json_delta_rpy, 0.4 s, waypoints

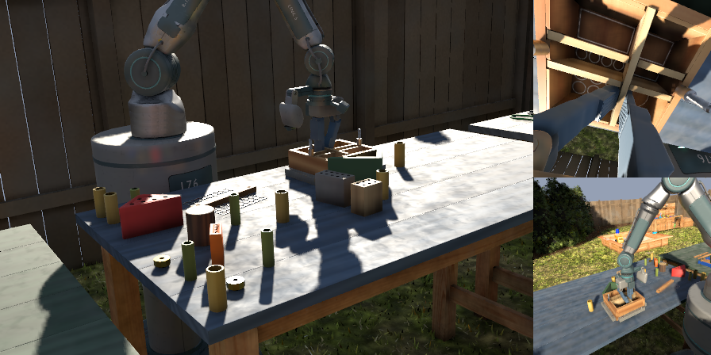R 390 264 813, -1 -1 -100, -20 -98 1, 7. Base. Camera 1367 -916 1191, -68 68 -28, 71 70 -5

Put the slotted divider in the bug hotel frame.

{"arm": {"position": {"x": -0.9, "y": -0.3, "z": -3.5}, "grip": 0.19}, "base": {"forward": 0.1, "left": 0.0, "turn_left": 0.0}}
